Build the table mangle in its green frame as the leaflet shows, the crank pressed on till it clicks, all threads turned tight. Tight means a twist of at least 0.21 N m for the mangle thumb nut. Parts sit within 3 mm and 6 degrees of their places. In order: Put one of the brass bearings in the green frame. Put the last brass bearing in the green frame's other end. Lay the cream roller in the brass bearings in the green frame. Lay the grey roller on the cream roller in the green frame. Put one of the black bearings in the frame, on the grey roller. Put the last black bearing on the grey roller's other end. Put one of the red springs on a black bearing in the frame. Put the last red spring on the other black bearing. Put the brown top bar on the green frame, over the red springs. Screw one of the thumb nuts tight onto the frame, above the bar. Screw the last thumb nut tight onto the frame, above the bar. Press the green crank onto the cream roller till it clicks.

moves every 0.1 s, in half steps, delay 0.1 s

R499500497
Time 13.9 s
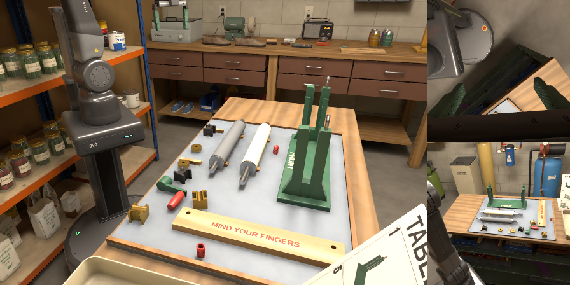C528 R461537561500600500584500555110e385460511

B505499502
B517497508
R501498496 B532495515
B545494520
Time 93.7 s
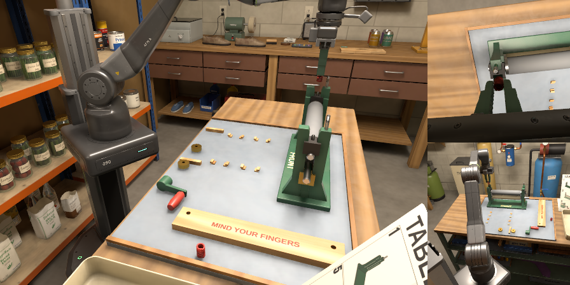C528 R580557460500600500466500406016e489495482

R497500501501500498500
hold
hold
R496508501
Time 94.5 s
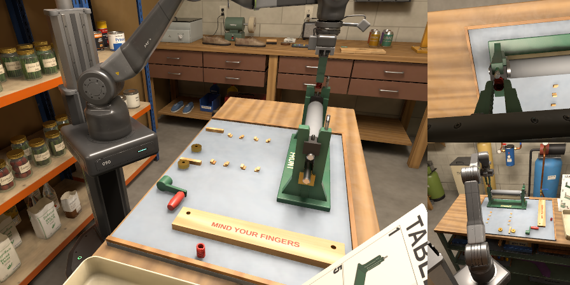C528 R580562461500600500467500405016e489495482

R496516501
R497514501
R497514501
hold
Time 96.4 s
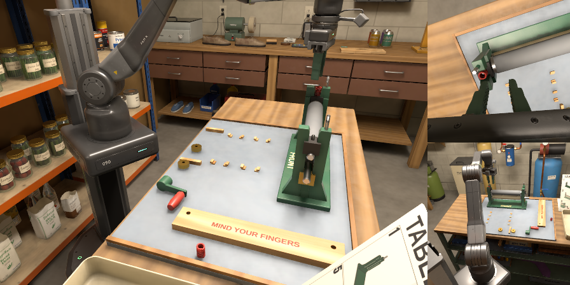C528 R573557452500600500443500418032e485491479

R428528411500584500500
R430528411500586500500
R430528411500586500500
R430528411500584500500
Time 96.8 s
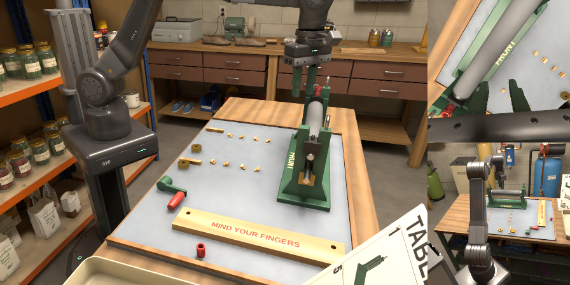C528 R557564430500600501403501477032e475484469

R428528411499584502500
R428528411499584502500
R430528411497586501500
R430528411497586501500
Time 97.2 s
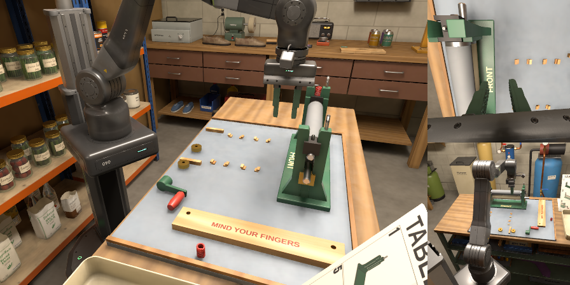C528 R543570413500600501405500532032e470482462

R430528411500584500500
R430528409500584500500
R430528411500584500500
R430528411499584502500
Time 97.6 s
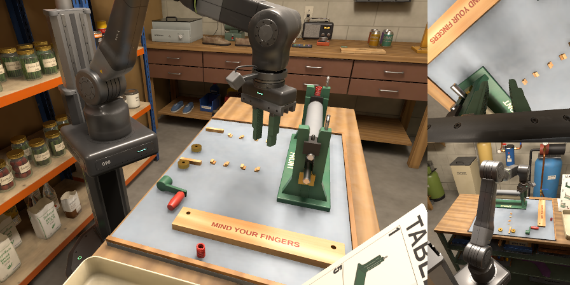C528 R528577393500600501444500583032e466482453

R430528411499586502500
R432528412498586499500
R432528412498584499500
R430528411499584502500
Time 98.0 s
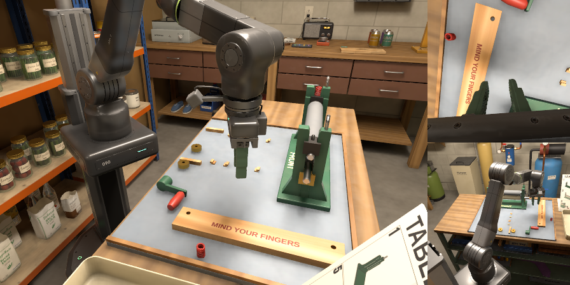C528 R513584374500600500506500600032e462485442

R432530412499584502500
R437534420500578500500
R446538430498568499500
R459538449498550499500
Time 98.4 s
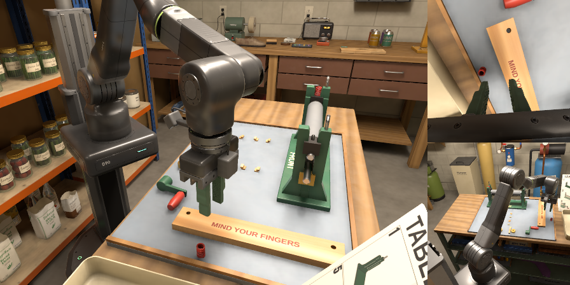C528 R499591355500600501562499579032e459491429

R476536472500528500500
R491524490500512500500
R498510499
hold
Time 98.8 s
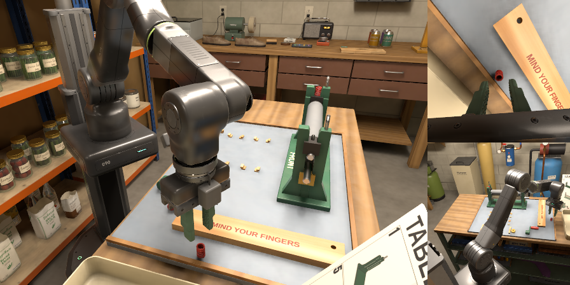C528 R495598349500600501576499565032e458496423

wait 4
R501500503
hold
R501498503
hold
